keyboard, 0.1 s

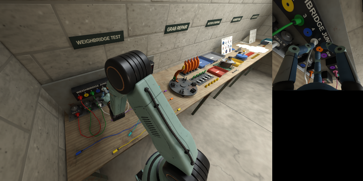R -242 495 508, -52 10 85, 72 -49 49, 22, tips 0 -19 147, 16 9 147, -16 10 146. Base. Camera 1567, 0 69 72, 100 0 0

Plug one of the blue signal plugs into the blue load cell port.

> d11 r2 s17 k2 l1 x1
